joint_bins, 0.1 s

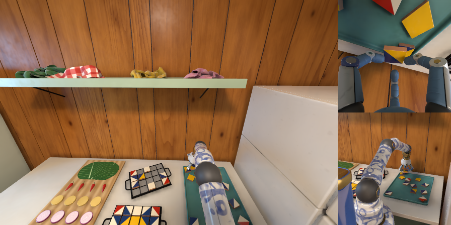R joints -7 62 -19 55 33 47 -104, 770 9 63, 36 12 -92, 6 99 15, 38, tips 0 -33 134, 23 18 134, -17 10 129. Torso joints 503. Base. Camera 33 154 768, 93 3 -35, 4 -100 0

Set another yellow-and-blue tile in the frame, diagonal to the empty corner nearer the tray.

121 127 127 130 126 128 135 44 128 128 128 129 128 129 127 129 129 128 128 128 128
